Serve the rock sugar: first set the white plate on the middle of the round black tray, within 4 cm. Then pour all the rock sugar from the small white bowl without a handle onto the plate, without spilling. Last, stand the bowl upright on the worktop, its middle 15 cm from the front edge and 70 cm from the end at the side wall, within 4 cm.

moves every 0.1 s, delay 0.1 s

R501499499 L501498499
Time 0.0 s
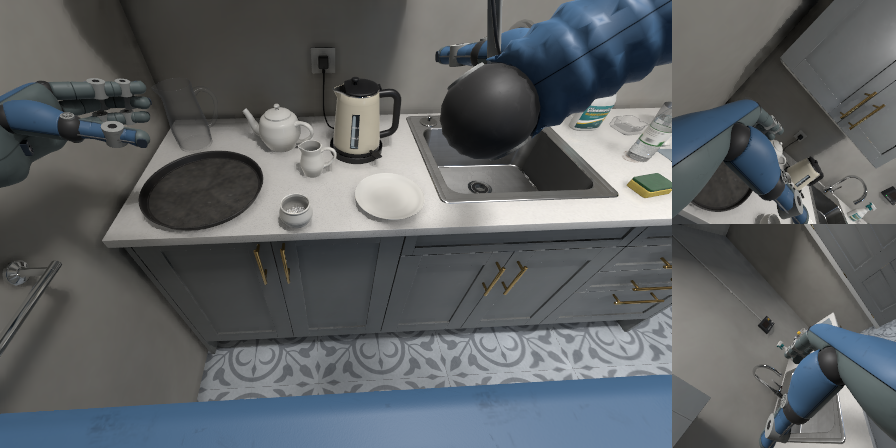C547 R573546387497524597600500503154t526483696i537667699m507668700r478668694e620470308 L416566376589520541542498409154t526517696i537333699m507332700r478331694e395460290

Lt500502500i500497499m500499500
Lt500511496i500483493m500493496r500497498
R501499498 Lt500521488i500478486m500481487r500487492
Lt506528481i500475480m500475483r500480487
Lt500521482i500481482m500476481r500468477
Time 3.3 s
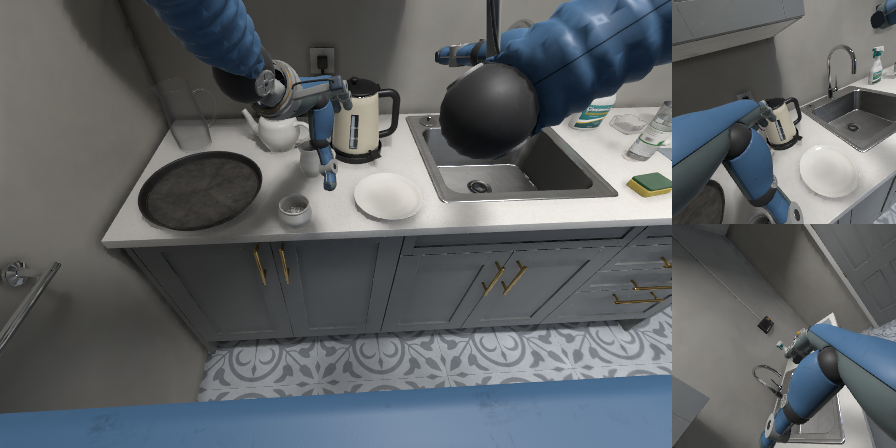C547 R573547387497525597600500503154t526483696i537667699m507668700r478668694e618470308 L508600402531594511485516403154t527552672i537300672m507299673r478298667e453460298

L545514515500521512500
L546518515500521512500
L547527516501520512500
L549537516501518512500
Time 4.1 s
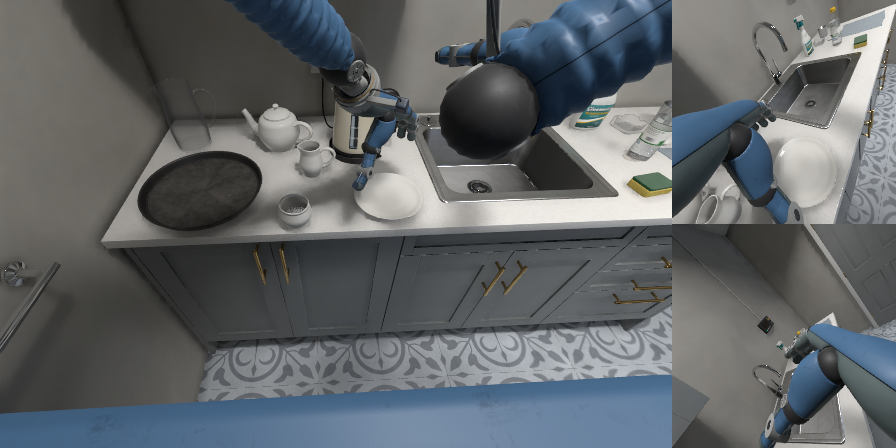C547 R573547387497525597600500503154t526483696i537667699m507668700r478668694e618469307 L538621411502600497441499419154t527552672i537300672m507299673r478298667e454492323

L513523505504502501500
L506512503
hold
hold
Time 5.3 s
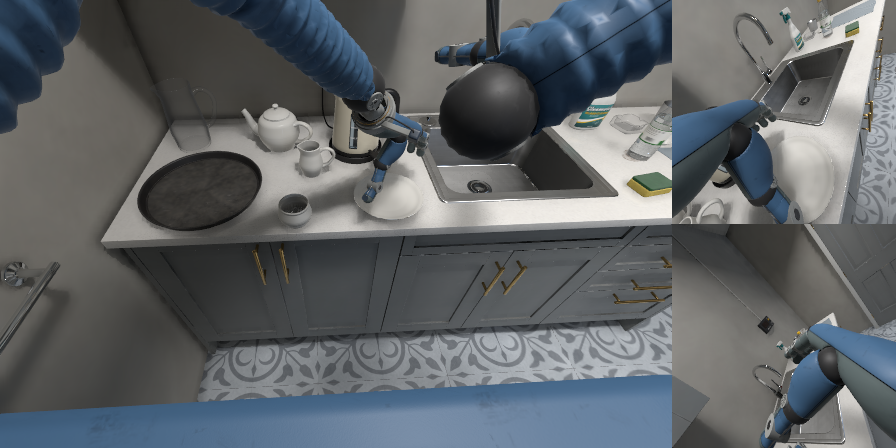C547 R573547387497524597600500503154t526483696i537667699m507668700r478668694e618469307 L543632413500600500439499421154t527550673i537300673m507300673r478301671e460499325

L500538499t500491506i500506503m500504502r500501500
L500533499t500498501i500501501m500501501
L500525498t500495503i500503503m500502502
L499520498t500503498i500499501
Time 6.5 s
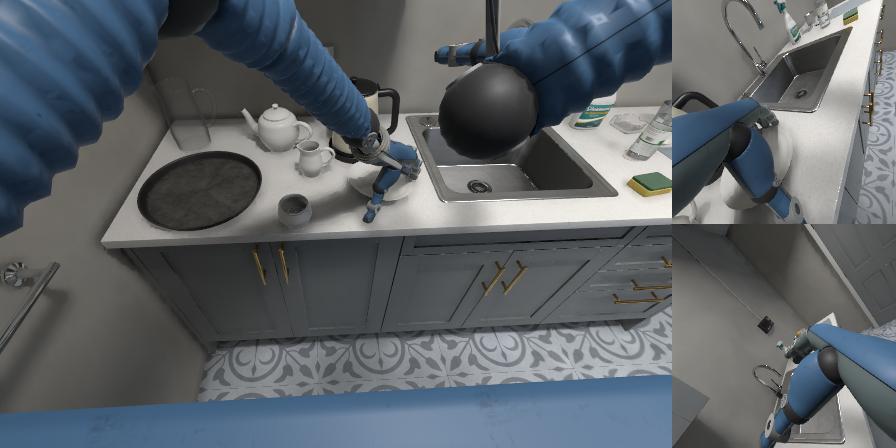C547 R572547387497524597600500503154t526483696i537667699m507668700r478668694e618469307 L543649414501600501439501421154t527538684i537311685m507302677r478312681e466510327

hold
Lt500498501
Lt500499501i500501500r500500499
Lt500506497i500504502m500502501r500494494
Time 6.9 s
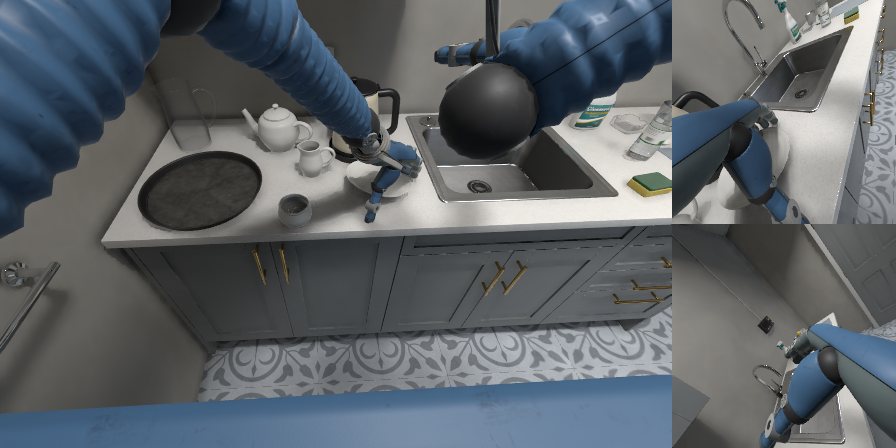C547 R572547387497524597600500503154t526483696i537667699m507668700r478668694e618469307 L543649414500600501439501421154t527532688i537306679m507302677r478316685e467509327

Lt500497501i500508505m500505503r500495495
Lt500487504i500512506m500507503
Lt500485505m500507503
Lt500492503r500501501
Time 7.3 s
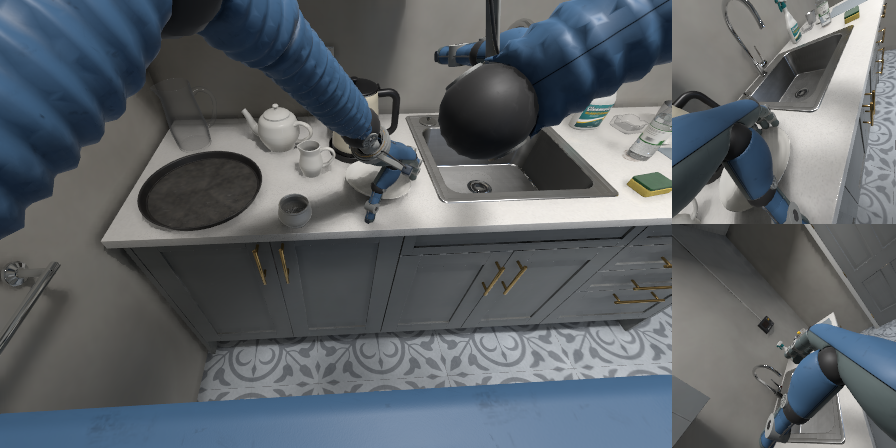C547 R572547387497524597600500503154t526483696i537667699m507668700r478668694e618469307 L543649414500600501439501421154t527529688i537314683m507305678r478311680e467509327

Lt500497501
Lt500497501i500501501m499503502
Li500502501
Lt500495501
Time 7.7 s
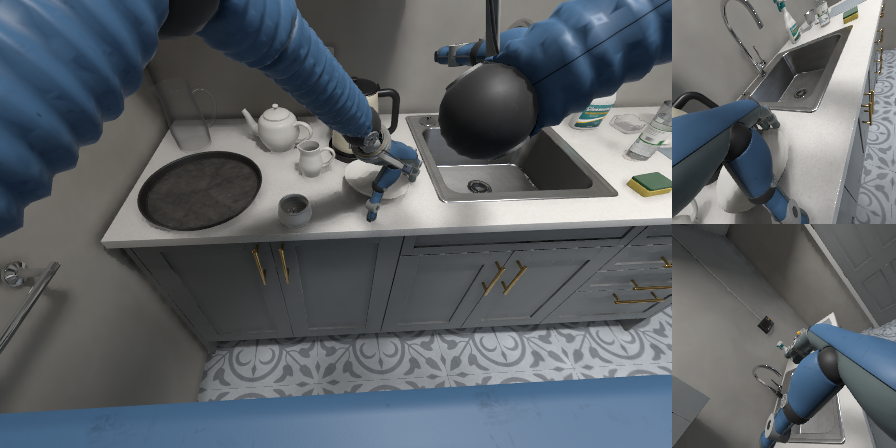C547 R572547387497524597600500503154t526483696i537667699m507668700r478668694e618469307 L543649414500600501439500421154t527524690i537319685m508308679r478312681e467510327

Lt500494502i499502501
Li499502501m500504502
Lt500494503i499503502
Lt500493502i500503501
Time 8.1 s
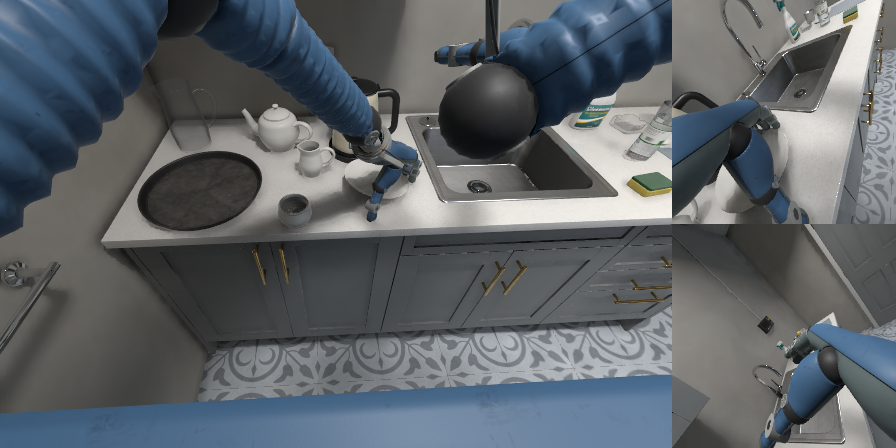C547 R572547387497524597600500503154t526483696i537667699m507668700r478668694e618469308 L543649414500600500439500421154t526523690i537320686m507308680r478312681e466510328

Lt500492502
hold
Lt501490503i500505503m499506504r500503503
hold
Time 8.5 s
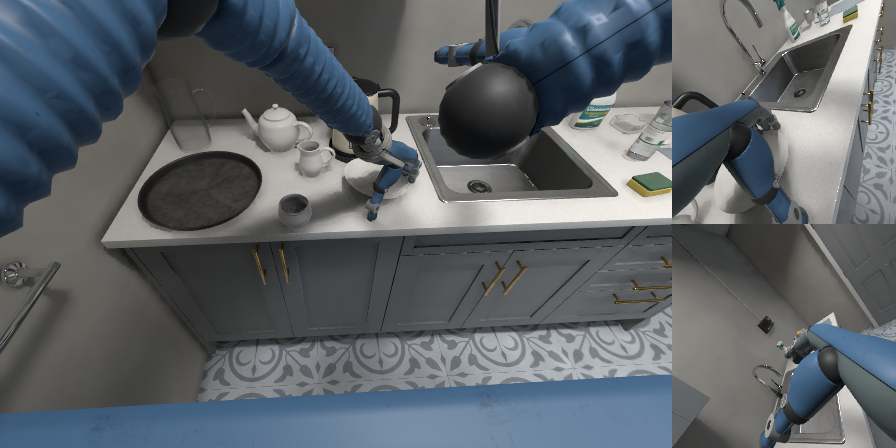C547 R572547387497524597600500503154t526483696i537667699m507668700r478668694e618469308 L543649414499600500439499421154t526520691i537322687m508310681r478312681e466510328

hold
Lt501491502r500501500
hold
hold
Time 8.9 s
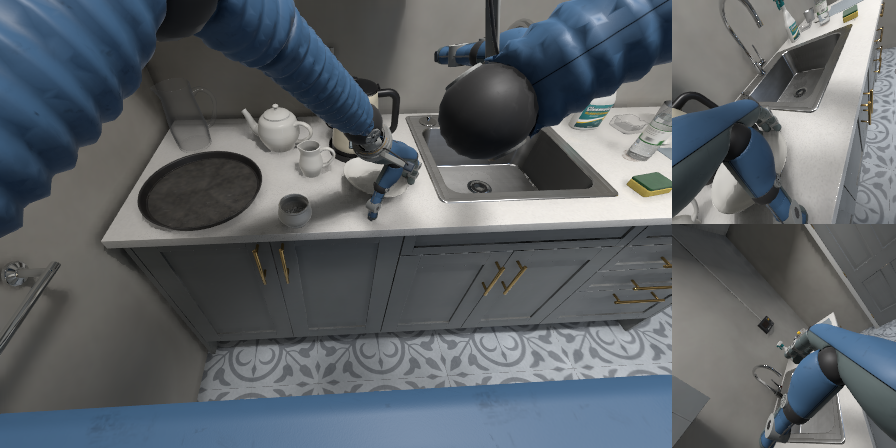C547 R572547387497524597600500503154t526483696i537667699m507668700r478668694e618469308 L543648414499600500439499421154t526518692i537326690m508313683r478315683e466510328

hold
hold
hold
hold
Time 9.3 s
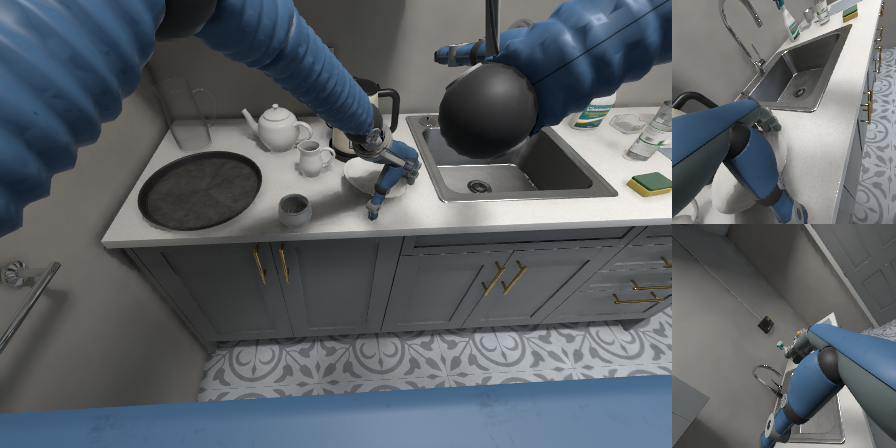C547 R572547387497524597600500503154t526483696i537667699m507668700r478668694e618470308 L543648414499600499439499421154t527517692i537326690m507313683r478315683e466510328

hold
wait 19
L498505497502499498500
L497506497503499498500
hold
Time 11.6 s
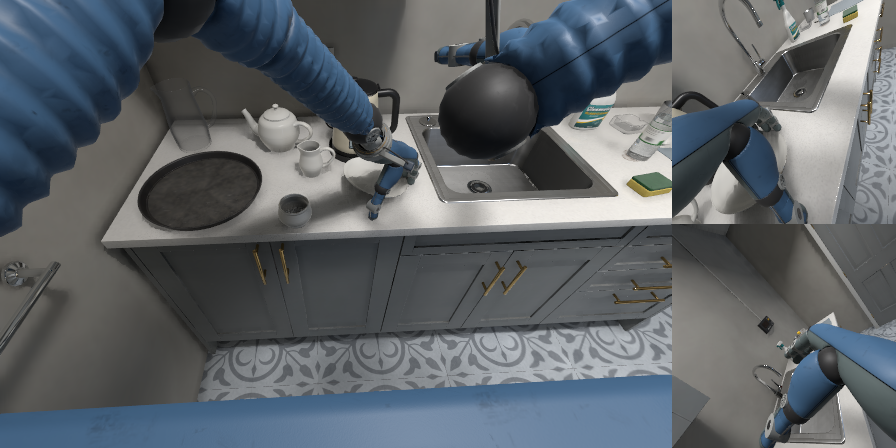C547 R573547387497524597600500503154t526483696i537667699m507668700r478668694e618469308 L543648414499600499439499421154t527517692i537326690m507313683r478315683e465510328

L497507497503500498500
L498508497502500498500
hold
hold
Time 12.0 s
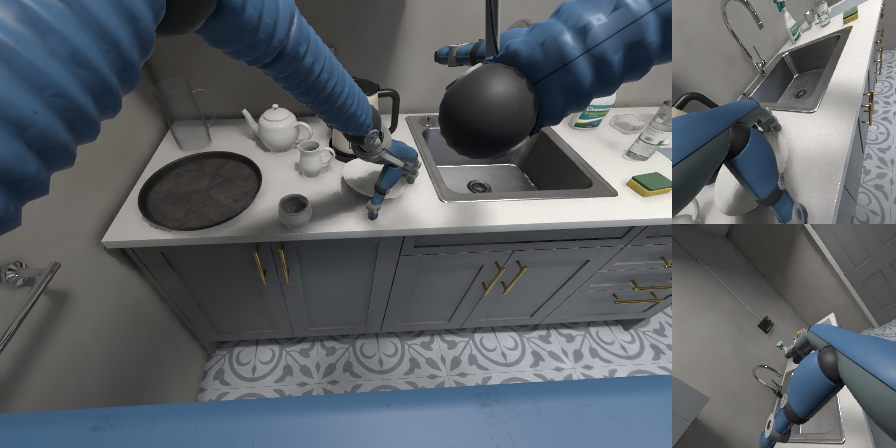C547 R573547387497524597600500503154t526483696i537667699m507668700r478668694e618470308 L543648414500600500439500421154t527517692i537327690m507313683r478315683e466509328

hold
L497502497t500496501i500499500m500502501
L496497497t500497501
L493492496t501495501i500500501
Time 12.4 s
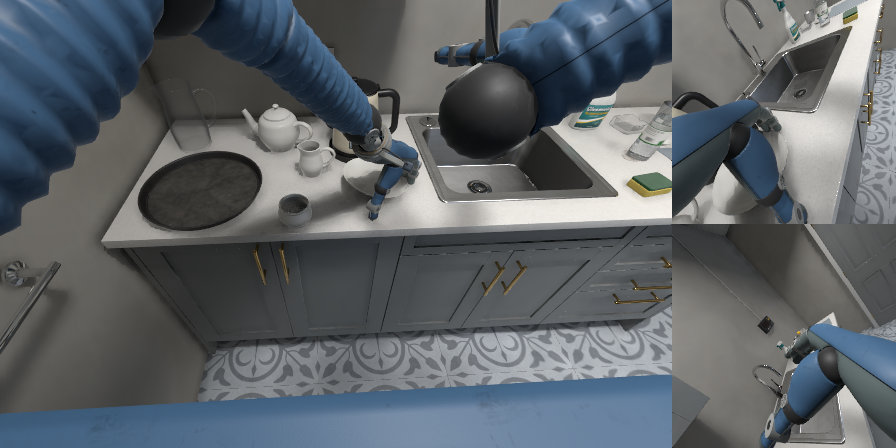C547 R573547387497524597600500503154t526483696i537667699m507668700r478668694e618470308 L543648414500600500439500421154t526516692i537326690m507313683r478315683e466510328

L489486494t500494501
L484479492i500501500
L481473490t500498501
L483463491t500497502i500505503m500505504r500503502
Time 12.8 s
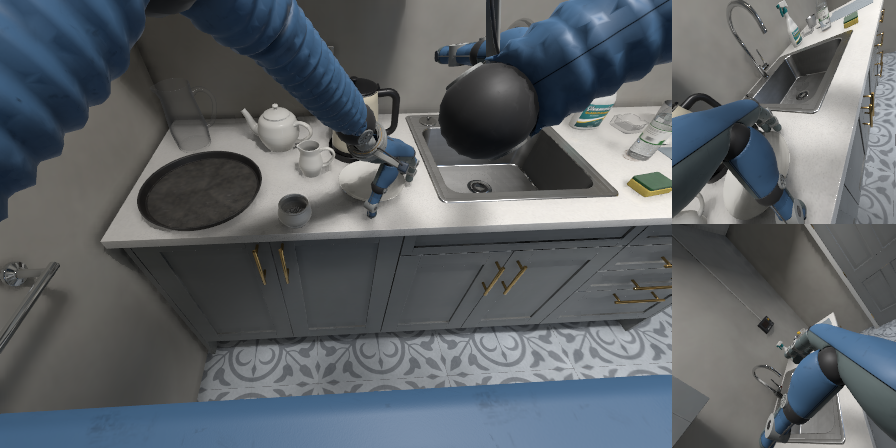C547 R572547387497524597600500503154t526483696i537667699m507668700r478668694e618469307 L540645413502600502439503421154t527511693i537326691m507314684r478315683e466504325

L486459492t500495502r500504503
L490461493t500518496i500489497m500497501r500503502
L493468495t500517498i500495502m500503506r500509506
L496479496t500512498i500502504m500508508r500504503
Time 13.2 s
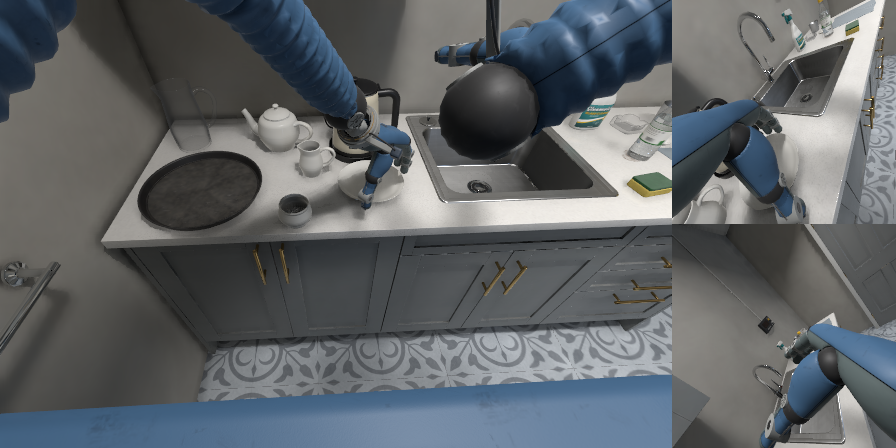C547 R573547387497524597600500503154t526483696i537667699m507668700r478668694e618469307 L536634411502600503439504421154t527512694i537327692m507317688r478318685e462494322

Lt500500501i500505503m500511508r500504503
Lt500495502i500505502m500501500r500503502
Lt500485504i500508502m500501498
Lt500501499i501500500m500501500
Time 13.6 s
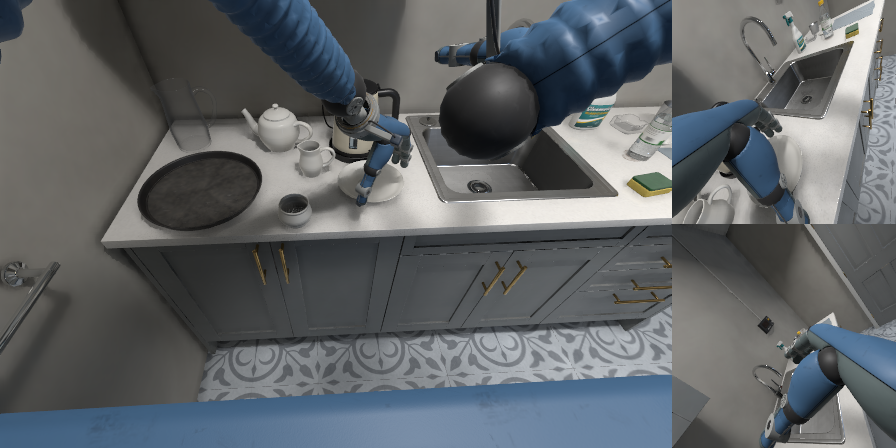C547 R573547387497524597600500503154t526483696i537667699m507668700r478668694e618469307 L535629410501600502439502421154t527522693i537327695m507325695r478325690e458491321

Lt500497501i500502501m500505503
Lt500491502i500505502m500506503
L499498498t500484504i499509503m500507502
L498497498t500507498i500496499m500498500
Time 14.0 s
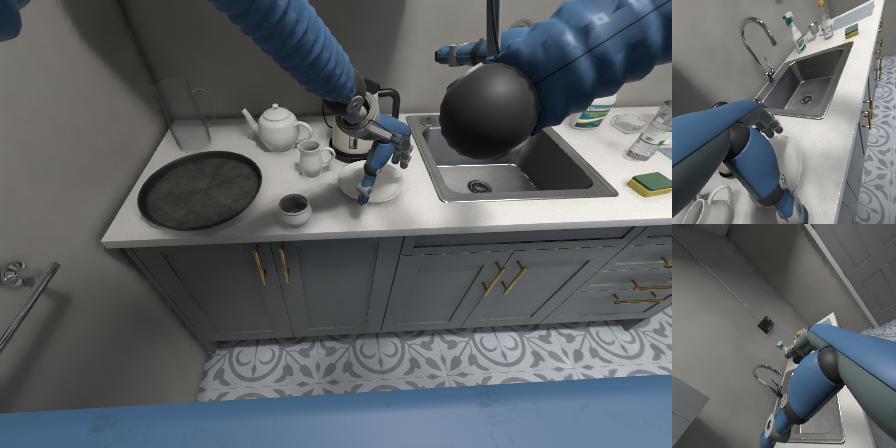C547 R573547387497524597600500503154t526483696i537667699m507668700r478668694e618469307 L535629410501600502439502421154t527514696i537333697m507329696r478327691e458491322

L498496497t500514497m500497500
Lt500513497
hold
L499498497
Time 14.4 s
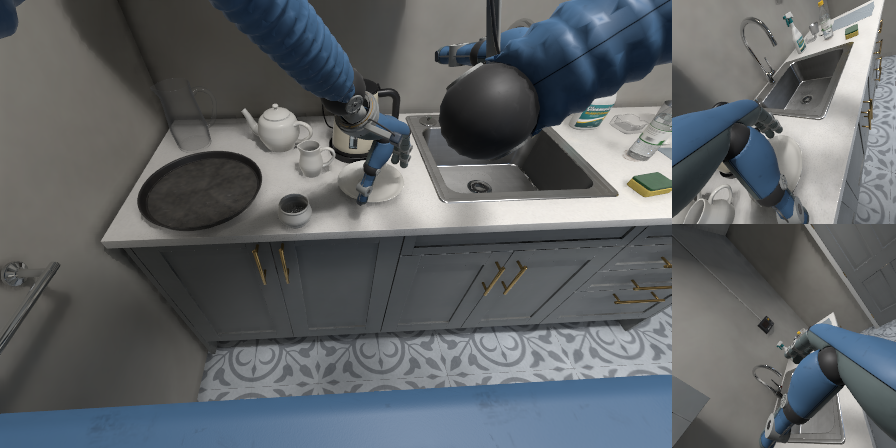C547 R573547387497524597600500503154t526483696i537667699m507668700r478668694e618469307 L535628410501600502439502421154t527521694i537329696m507328697r478327691e458490321

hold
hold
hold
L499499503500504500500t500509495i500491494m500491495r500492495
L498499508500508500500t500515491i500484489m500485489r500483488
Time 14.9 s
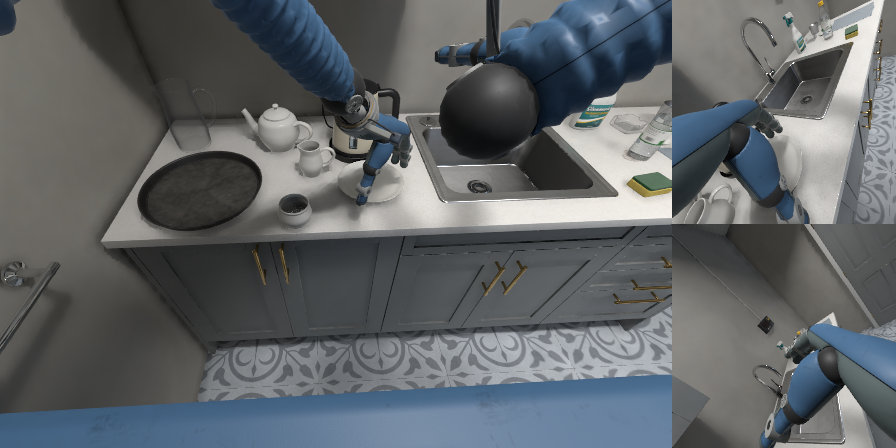C547 R573547387497524597600500503154t526483696i537667699m507668700r478668694e618469307 L535628410501600502439502421154t527522694i537328696m507327697r478326691e458490321

L496499515500513500500t504520489i500476481m500481485r500481485
L494498520500516500500t500520485m500481483r500480483
L492499522499517500500t498514487i500490490m500486488r500490489
L491498523499518499500i500494494r500494493e447577530
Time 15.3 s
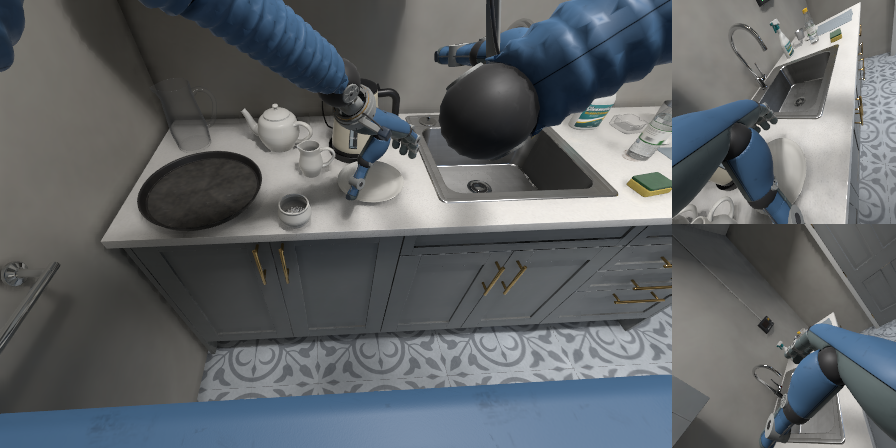C547 R572547387497525597600500503154t526483696i537667699m507668700r478668694e618469307 L534629414500600501428501431154t528549678i537304677m507304677r478302672e445499328

L491499523500518499500t499501496e460577524
L491499523500518498500r500498499
L491499523500517498500m500500499
L492500522500516498500
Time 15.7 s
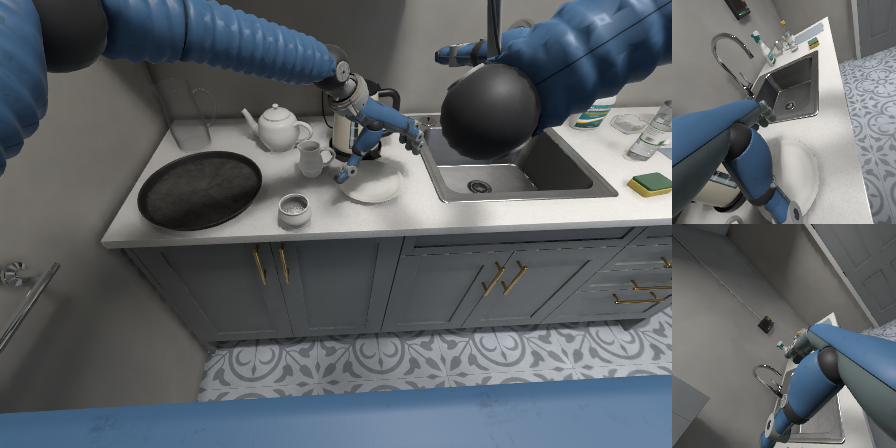C547 R573547387497525597600500503154t526483696i537667699m507668700r478668694e618469307 L532629422499600500414499449154t526551672i537300672m507299674r478298667e431525337

L493500519500514499500
L495500515500512499500
hold
L498499503
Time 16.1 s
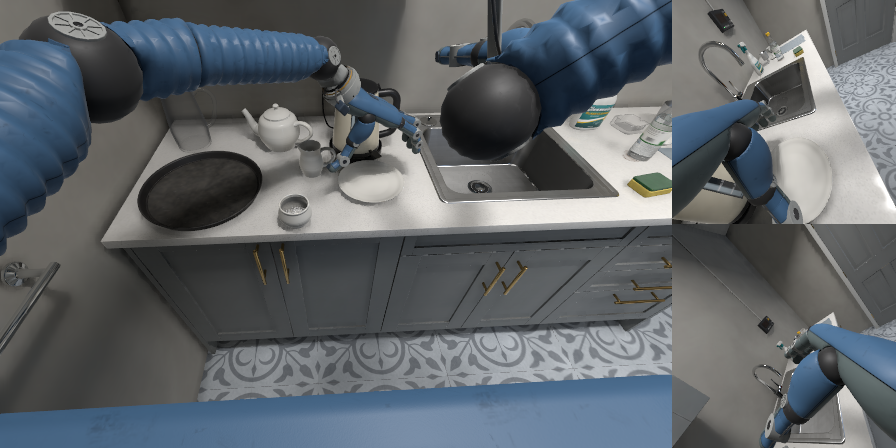C547 R573547386497525597600500503154t526483696i537667699m507668700r478668694e618469307 L531629428500600499407499463154t526551672i537300672m507299673r478298668e434537338

hold
R498498498
L499498498501500500500
L499498498
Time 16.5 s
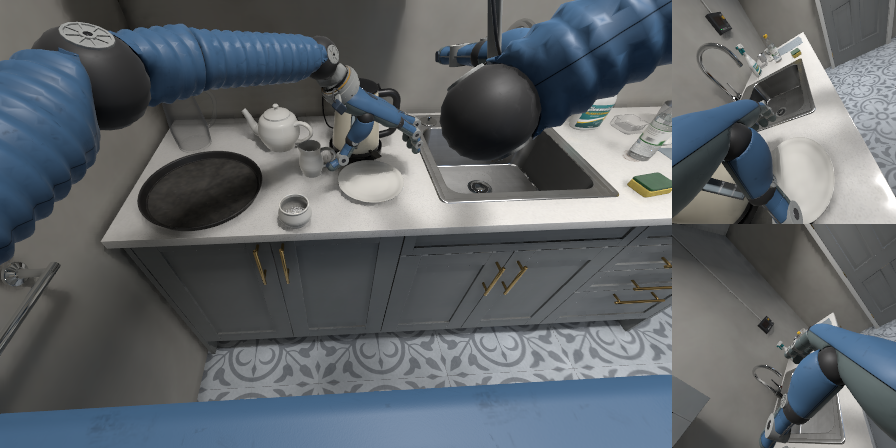C547 R573547386497524597600500503154t526483696i537667699m507668700r478668694e618469307 L530629429500600499407500464154t526551672i537300672m507299673r478298668e434537338

hold
L499500498t501496503i500505505m500504505r500504504
L498508499t501498501i500502501m500501500
L498519499t501493505i500504502m500502501
L498531500t500499501i500501501m500501501
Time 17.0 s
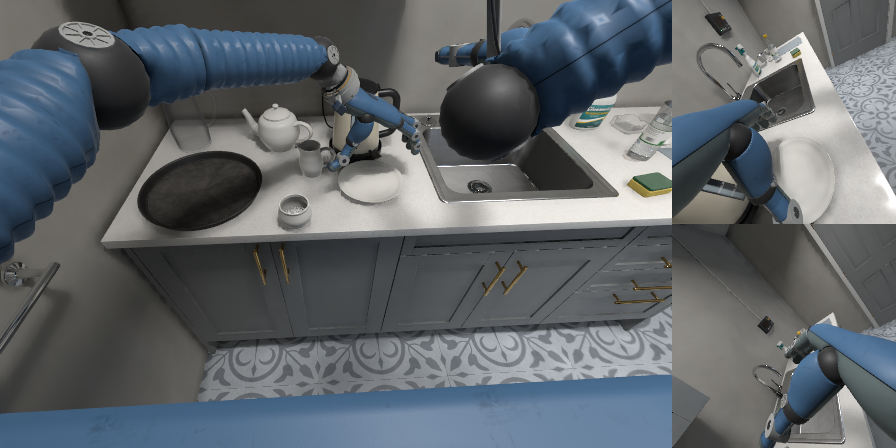C547 R573547387497524597600500503154t526483696i537667699m507668700r478668694e618469307 L531630429500600500407500464154t526549674i537303675m507301676r478301671e434538338

L498539500t500496503i500504503m500503502r500501501
L498538500t500501499i500500501m500502502
R499498498 L498532499
L499525498i500499500m500500501
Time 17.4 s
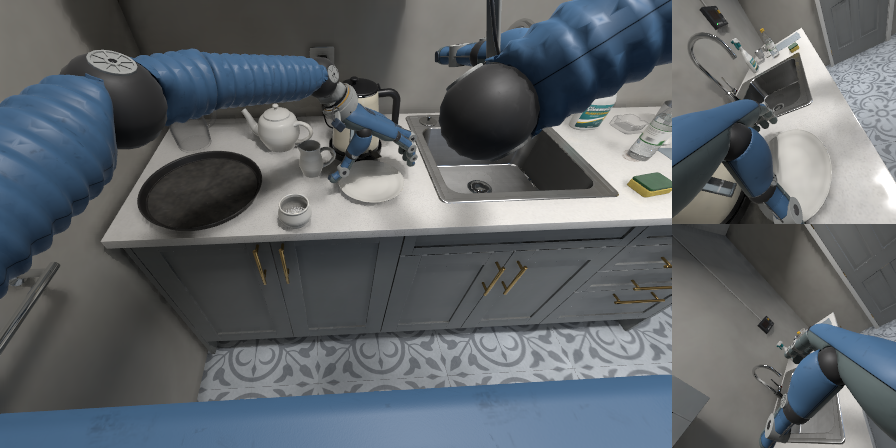C547 R573547387497525597600500503154t526483696i537667699m507668700r478668694e618469307 L530641429500600499407499464154t526545676i537305677m507304677r478303672e437545338

L499520497
L499513497
hold
hold
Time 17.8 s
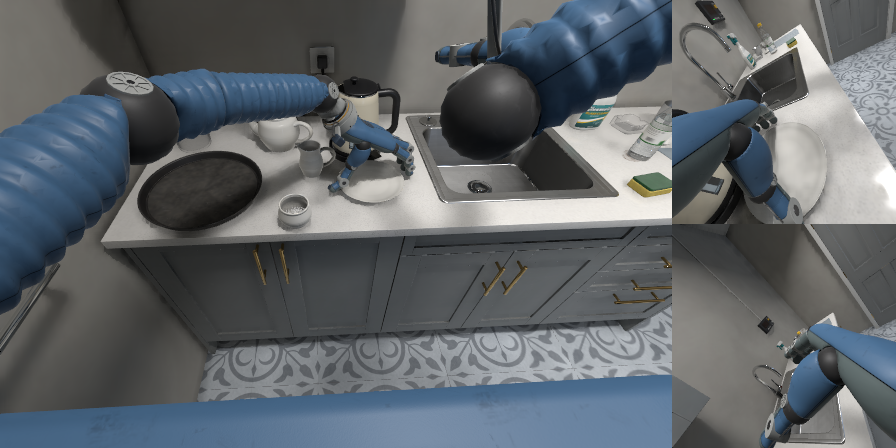C547 R573547386497524597600500503154t526483696i537667699m507668700r478668694e618469307 L530649429500600499407500464154t526546675i537304677m507304678r478303672e438550338

Lt500499503i500504504m500504504r500504504
L498498498t500493509i500512511m500511511r500512511
Lt500488510i500512511m500512511r500512511
Lt500490508r500507506
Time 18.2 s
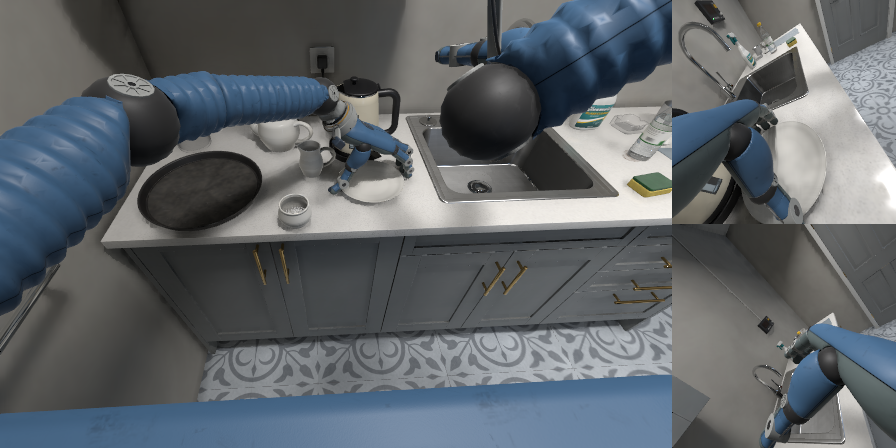C547 R573547386497524597600500503154t526483696i537667699m507668700r478668694e618469307 L530650429500600500407500464154t526544680i537309682m507308683r478308677e438551338

Lt501497502i500500497m500499496r500501500
Lt500502497i500500497m500497495
Lt500502497i500504501m500500499r499502501
Lt499497501i500504503r500503503
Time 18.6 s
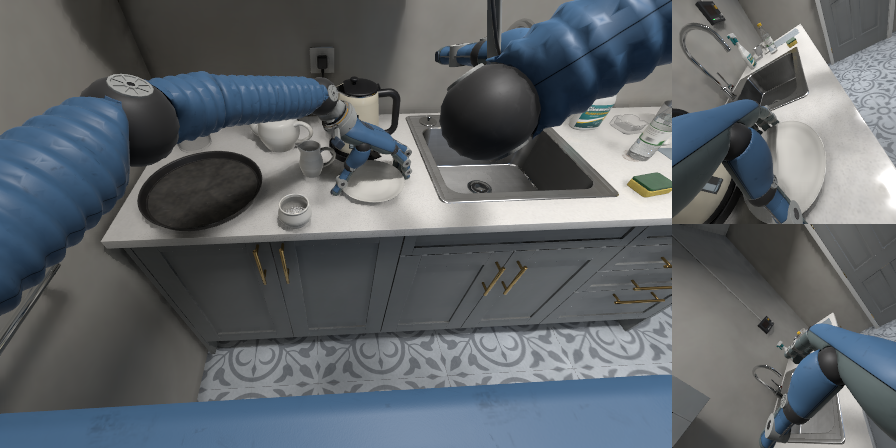C547 R573547387497524597600500503154t526483696i537667699m507668700r478668694e618469307 L530650430500600500407500464154t527539684i537312684m507311684r478314682e438551338

Lt499496502m500503502
L498500497501500499500t500495503i500503502m500503502
L498501497501500498500t500495502i500505502m500503502r500502501
Lt501494502i500506503m500503502
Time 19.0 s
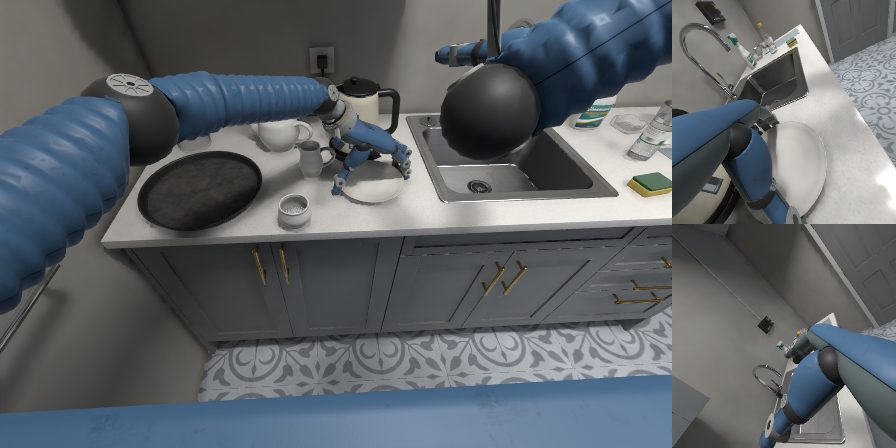C547 R573547386497524597600500503154t526483696i537667699m507668700r478668694e618469307 L530650430500600500407500464154t526537684i537314686m508313686r478317685e438551338

Lt501493503i500507504m499504502r500502501
L499501497500500499500t500492503i499508504m499504502r500502501
L499501497t500492503i499510505m500505502r500502502
Lt500492503i499511505m500505502
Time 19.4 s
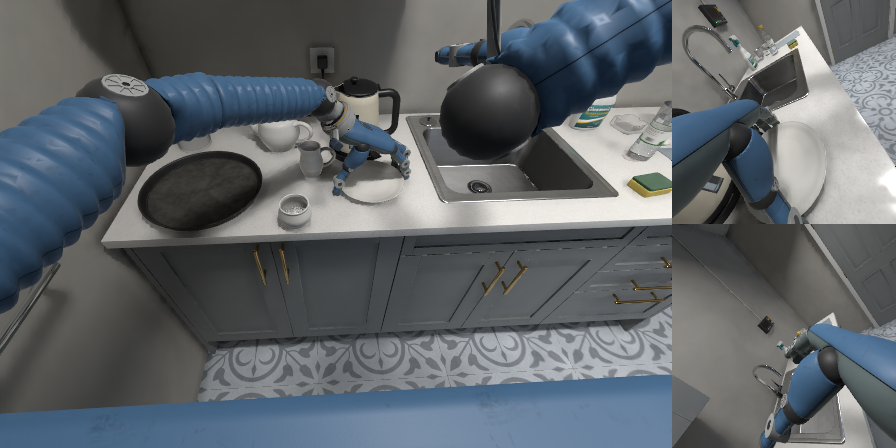C547 R573547387497524597600500503154t526483696i537667699m507668700r478668694e618469307 L530650430501600501407502464154t527534686i537314687m507315688r478320686e437551338

Lt500492503i499512505
L500501497t499491503i499513505m500505502
L500498496
L500495493t499490504i500514506e501507500
L500493487
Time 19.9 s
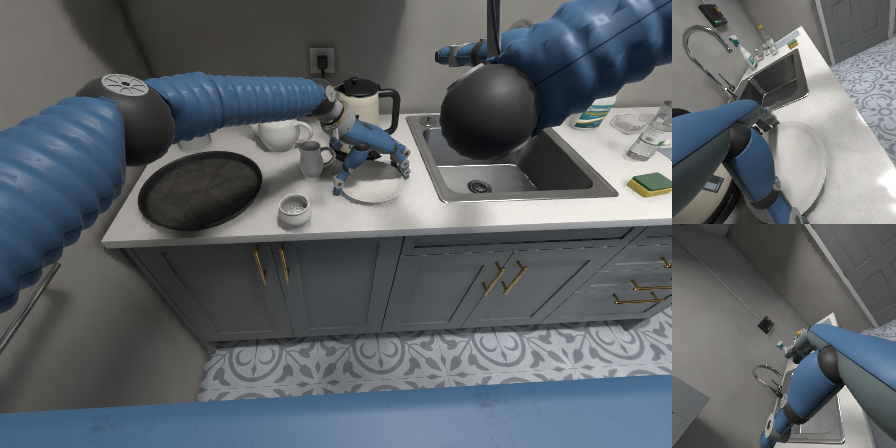C547 R573547387497524597600500503154t526483696i537667699m507668700r478668694e618469307 L530650430501600501407502464154t527533686i537314687m507315688r478321688e436550338

L500491481t500488504i499515506m501505502
L499487477
L499482476t500486505i499515506
L499476476
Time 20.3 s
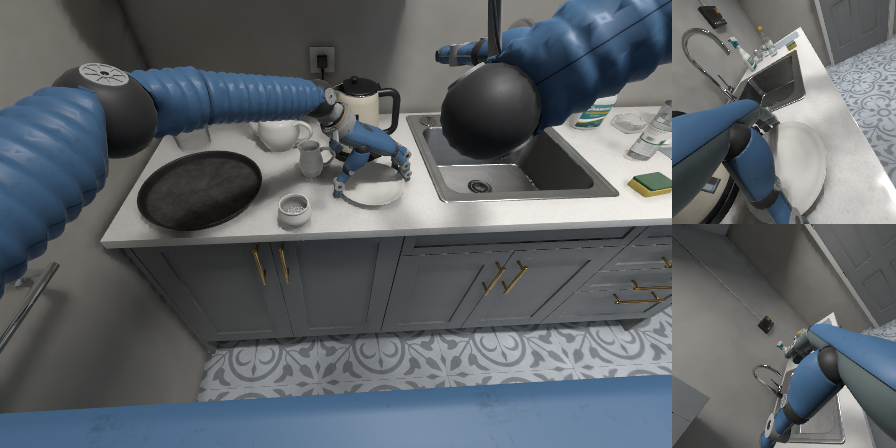C547 R573546386497524597600500503154t526483696i537667699m507668700r478668694e618469306 L530648424502600501407502463154t527533686i537314687m507316689r478321688e429544338

L500468477t500485505i499517506m500506501
L500460480
L500455483t500483505i499518506
L499457487e496481498
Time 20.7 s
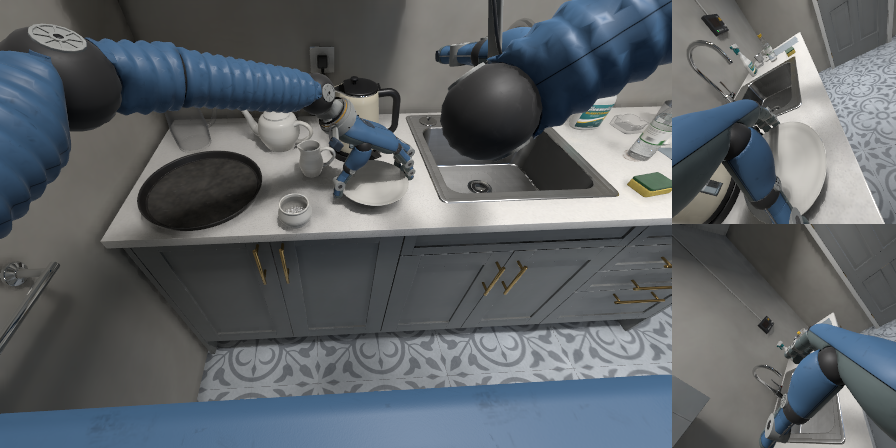C547 R573546386497524597600500503154t526483696i537667699m507668700r478668694e618469307 L531639418503600502407503463154t527533686i537315687m507316689r478321688e424533337

L499464490t499482506i499519507
L499476494
Lt499481506i499520507m500507501
hold
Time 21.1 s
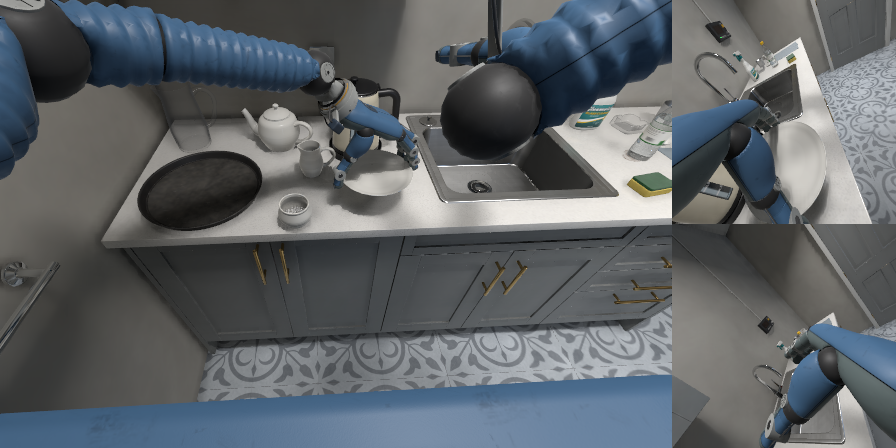C547 R573546387497524597600500503154t526483696i537667699m507668700r478668694e618469307 L530629415502600502407503464154t526532686i537315687m507316689r478321688e422527337

hold
L499497498
hold
L497496498
L491490499500497500500
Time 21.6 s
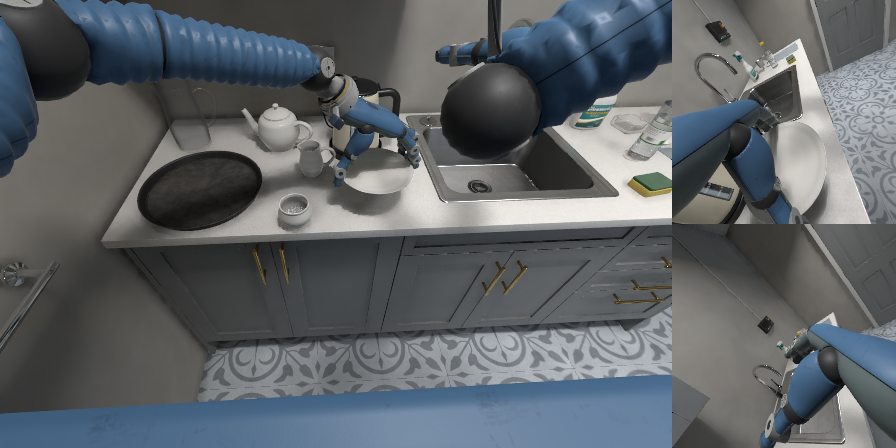C547 R573546386497524597600500503154t526483696i537667699m507668700r478668694e618469307 L531628415502600501407502464154t526532686i537315687m507316689r478321688e422528337

L482483500500494500500
L469474501500489500500
L457468501500486500500
L445468502500482500500i499521508
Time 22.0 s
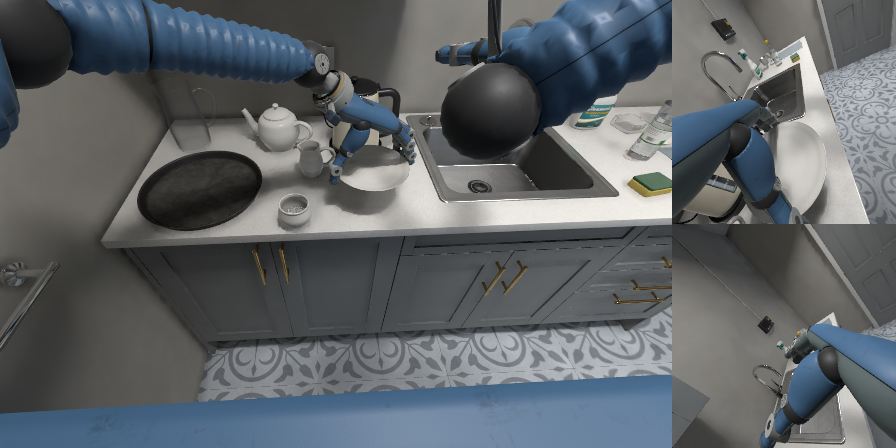C547 R573546386497524597600500503154t526483696i537667699m507668700r478668694e618469306 L525624415502600501410502457154t526532686i537315687m507316689r478321688e416518334

L437471502500480500500e469457482
L431479503499478501500e472459480
L428487503499478501500e477463480
L426493504499478501500
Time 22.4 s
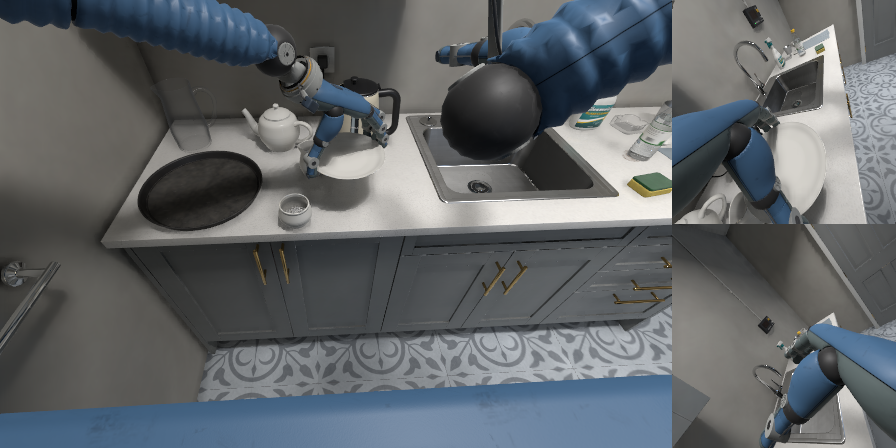C547 R573547386497524597600500503154t526483696i537667699m507668700r478668694e619469307 L506616417503600502422504437154t526532686i537315687m507316689r478321688e405501326

L425496504499478502500
L425497504499478502500
L425497504498478502500
L425497504499478502500
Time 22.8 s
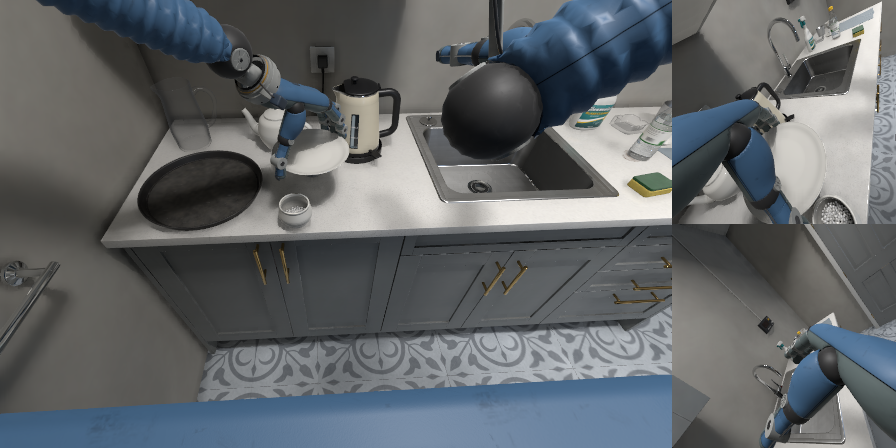C547 R573546387497524597600500503154t526483696i537667699m507668700r478668694e619469307 L485615418504600503438504422154t526532686i537315687m507316688r478321688e403490320

L425498504499478503500
L425499504499478503500
L425500504499478503500
L425503504499478503500
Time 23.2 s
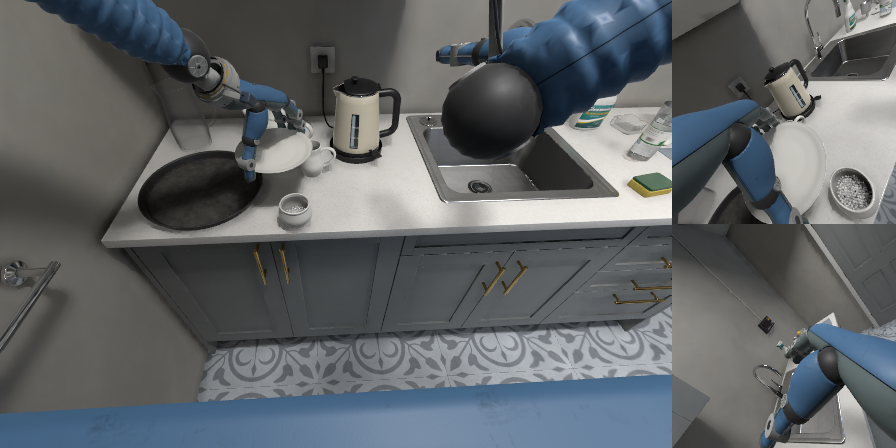C547 R573546387497524597600500503154t526483696i537667699m507668700r478668694e619469307 L459615420503600503462504408154t526532686i537315687m507316689r478321688e407477312

L426506504499479503500
L427513504499481503500
L429519504499482503500
L432527504499484503500i498522507m501506501
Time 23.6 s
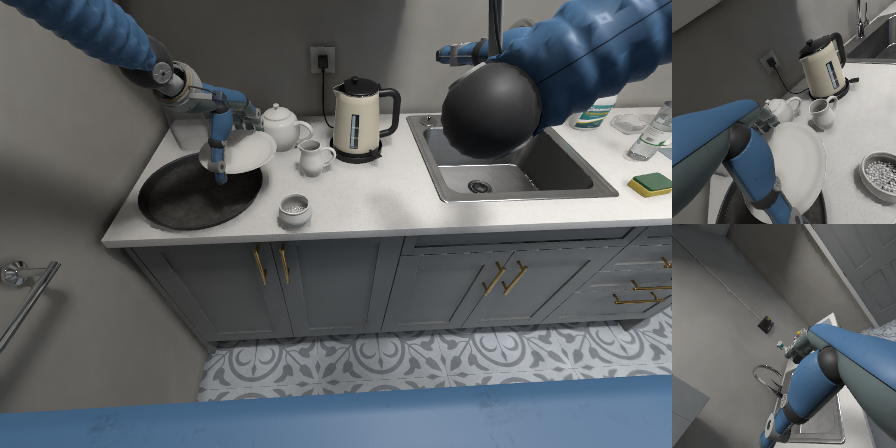C547 R573546387497524597600500503154t526483696i537667699m507668700r478668694e619469307 L438617421503600503481503402154t526532686i537315687m507316689r478321688e410475311

L435533504500486502500
L441538503500488502500
L447542503500489502500
L461544502500492502500
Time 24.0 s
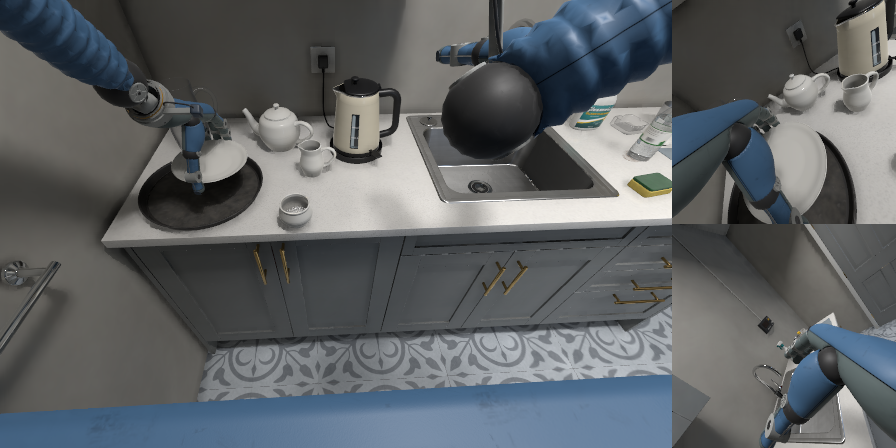C547 R573546387497525597600500503154t526483696i537667699m507668700r478668694e619469307 L417627422502600502498502400154t526532686i537315687m508316688r478321688e410480315

L476543500e519537528
L489536500e522533525
L497529499e522528521
L501521499e517524516
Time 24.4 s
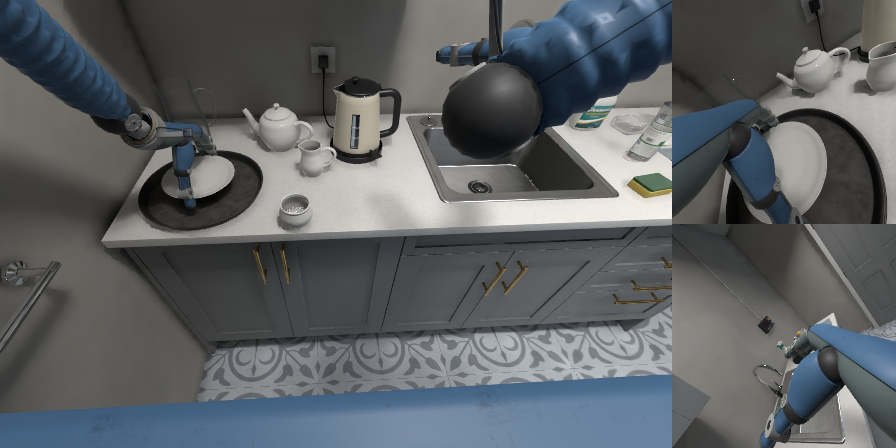C547 R573546386497525597600500503154t526483696i537667699m507668700r478668694e620469307 L407643423502600502505502400154t526532686i537315687m508316688r478321688e413491322

L501517499t498486505i499517506m500504501e512521513
L501511499t500495502i500505503m500501501e507517510
L500506499t499501499i500499499m500499499r500499499e502513507
Lt503502498i500498498m500498498r500497498e500509504
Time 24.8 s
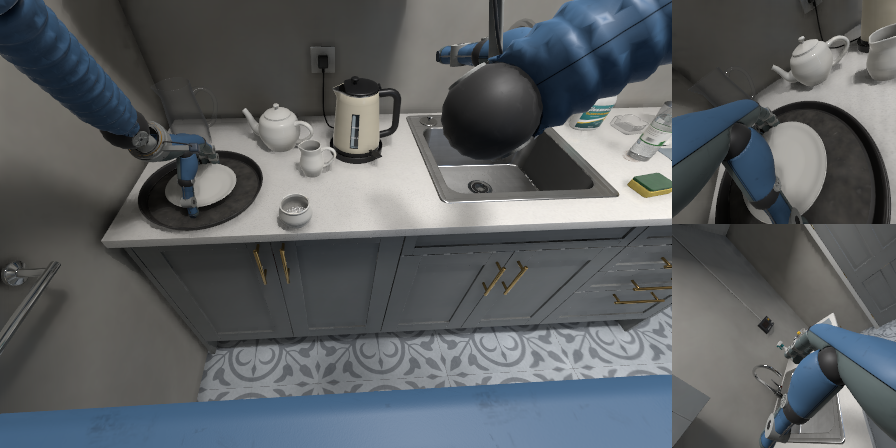C547 R573546386497524597600500503154t526483696i537667699m507668700r478668694e619469307 L406648423501600502505502400154t525533686i537314687m507316688r478321688e416494325

Lt500503498i500498497m500497496r500496497e498509504
L501500498501499501500t500503498i500497497m500496496r500495497e499507503
L501499498t498510494i499492493m500491492r500486488e499506503
Lt500507492i499494494m500493495r500488489e499507503
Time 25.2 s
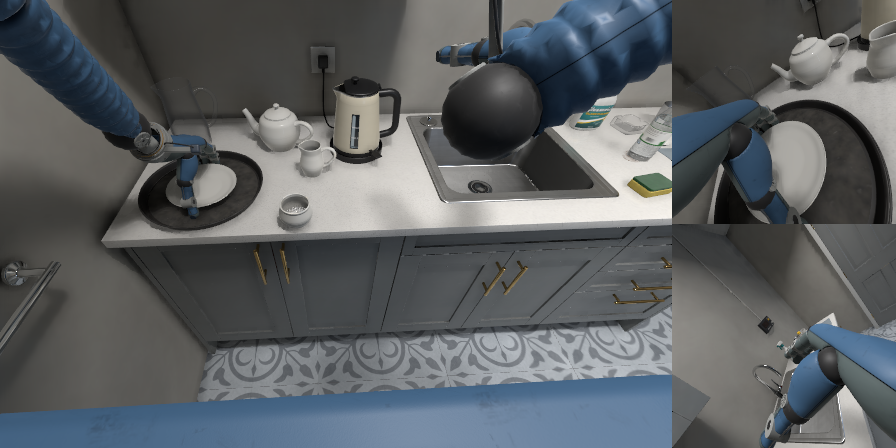C547 R573546387497524597600500503154t526483696i537667699m507668700r478668694e620469307 L406649423500600502505502400154t526536684i538311684m507312684r478317685e416494325

Lt501501495i500498497m500497498
Lt501499498
Lt501501499
Lt501502500
